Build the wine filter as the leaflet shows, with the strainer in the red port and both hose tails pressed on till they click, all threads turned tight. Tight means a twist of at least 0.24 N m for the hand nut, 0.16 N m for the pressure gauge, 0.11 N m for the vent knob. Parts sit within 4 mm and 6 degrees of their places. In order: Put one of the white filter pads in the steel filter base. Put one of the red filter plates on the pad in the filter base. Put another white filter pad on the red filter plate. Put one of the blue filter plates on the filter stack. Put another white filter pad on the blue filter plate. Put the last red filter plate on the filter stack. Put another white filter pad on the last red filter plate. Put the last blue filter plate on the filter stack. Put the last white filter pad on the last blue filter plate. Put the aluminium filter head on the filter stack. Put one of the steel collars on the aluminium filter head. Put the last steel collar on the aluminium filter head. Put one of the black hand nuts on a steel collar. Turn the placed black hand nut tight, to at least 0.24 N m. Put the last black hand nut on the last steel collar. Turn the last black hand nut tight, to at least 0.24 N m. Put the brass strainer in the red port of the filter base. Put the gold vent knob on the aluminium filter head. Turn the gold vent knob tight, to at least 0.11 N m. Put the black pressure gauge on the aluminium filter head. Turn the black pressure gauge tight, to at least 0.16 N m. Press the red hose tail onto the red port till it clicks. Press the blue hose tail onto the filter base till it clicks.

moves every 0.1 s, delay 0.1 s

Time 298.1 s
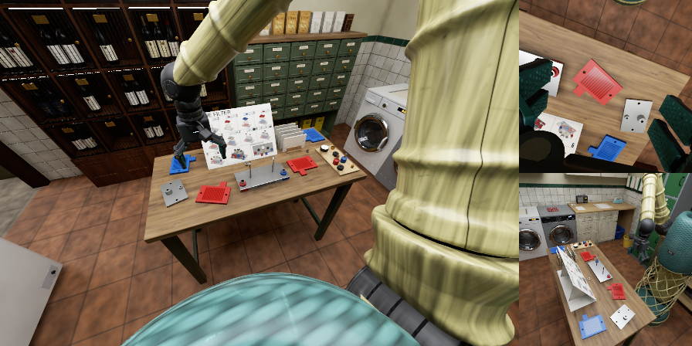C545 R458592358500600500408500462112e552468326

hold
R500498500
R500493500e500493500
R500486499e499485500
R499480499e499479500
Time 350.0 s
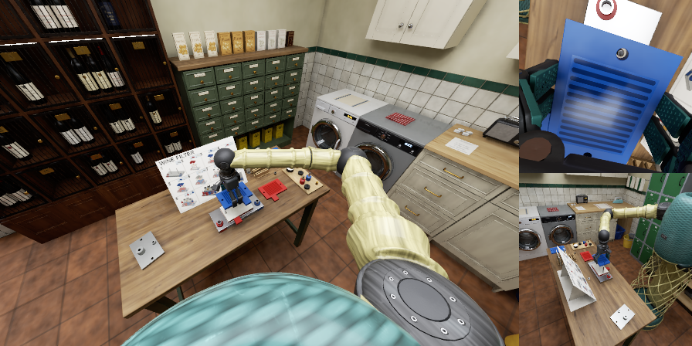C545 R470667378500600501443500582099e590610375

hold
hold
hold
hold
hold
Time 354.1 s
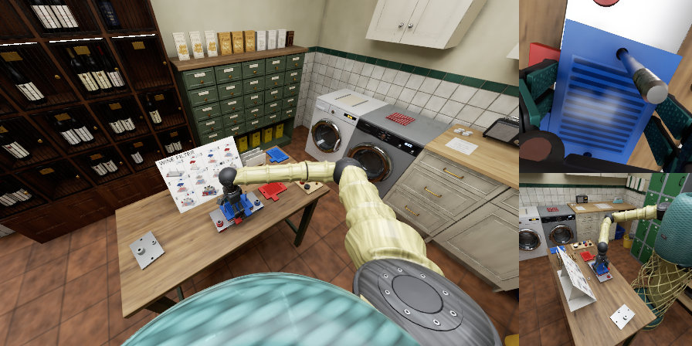C545 R470692379501600501443500582109e589621372

R500490499
R500482500
R501472503500500499493
R502463506500500499475e502486504
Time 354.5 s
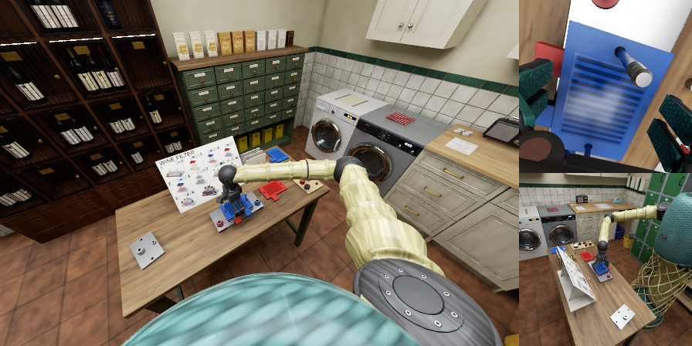C545 R470688379500600501443500582111e589619372

R503455512e505482504
R505451517500501500465e506477505
R508452525e507475505
R510458532499500500478e508479503
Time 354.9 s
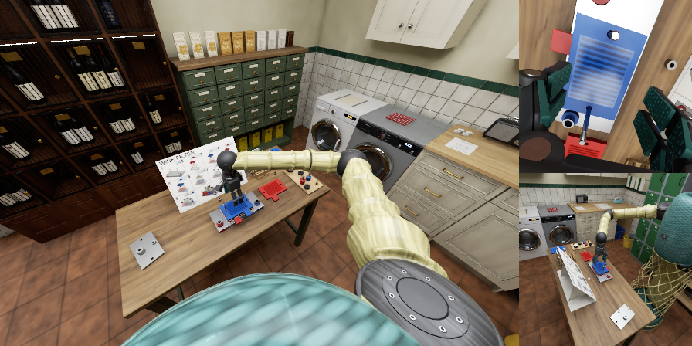C545 R472670384501600501444499583074e591610375

R513470541e506482502
R515482548500500500485e506486501
R517492555e505492500
R518497558500501500487e501493501
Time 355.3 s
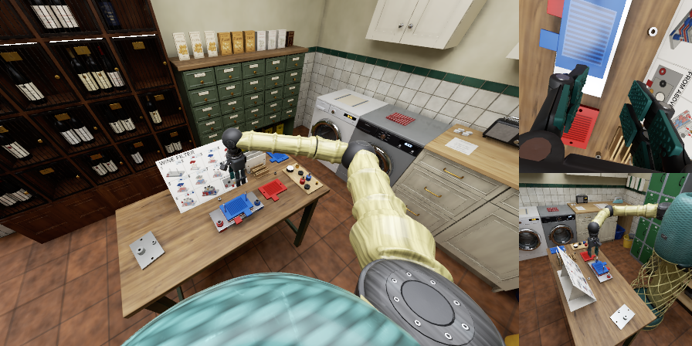C545 R477656401501600500444500583041e594602375

R518500559e500494501
R518501559501500500489e496497502
R518503559
R518508558
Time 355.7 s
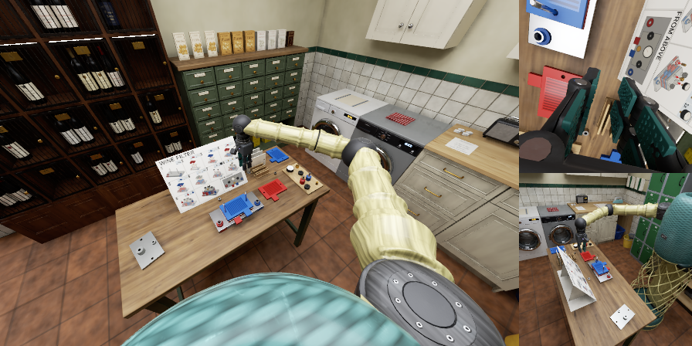C545 R485656426500600499444501583018e594600376

R518514557502501499500
R517519555e483506504
R514520549
R513520541501500500500
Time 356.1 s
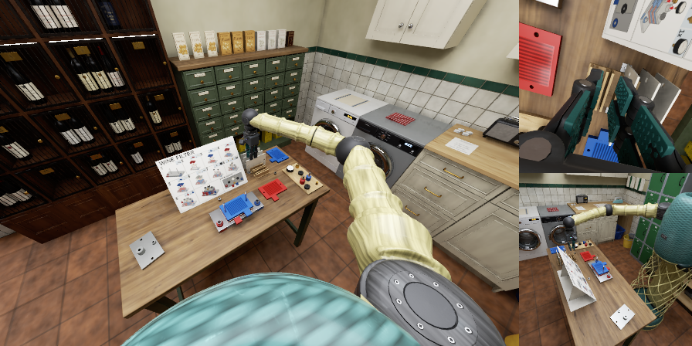C545 R493661450501600499445501583018e588600378

R509515530
R506510520
R502506510
R501503504
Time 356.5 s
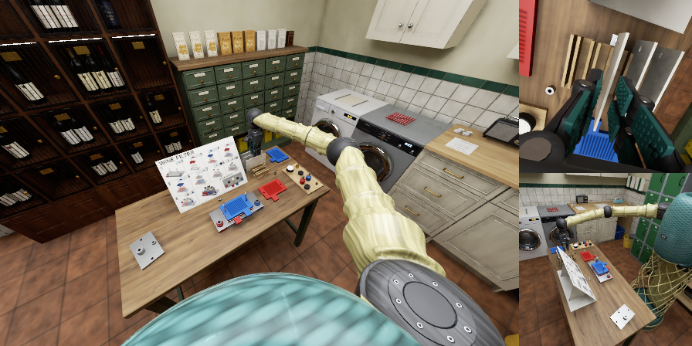C545 R497667464501600499445501583018e581602379

hold
hold
hold
R499503499
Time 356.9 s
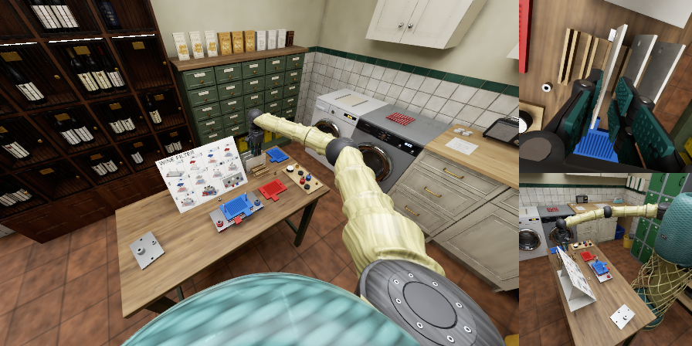C545 R498668466501600500445500583018e580602379

R499507499
R499514499
R499518499
R499519499
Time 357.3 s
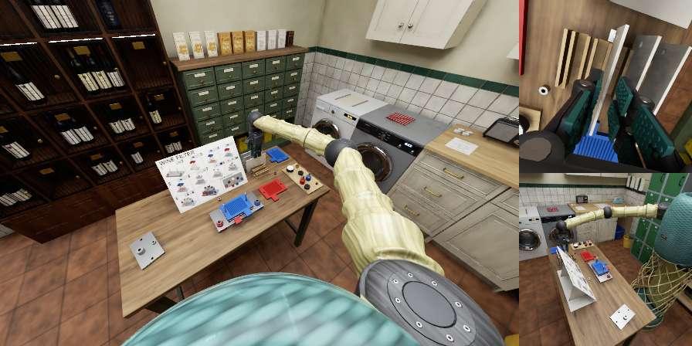C545 R498672466501600500445500583018e580603379

R500516500
R500510500
R499505499
R499501499
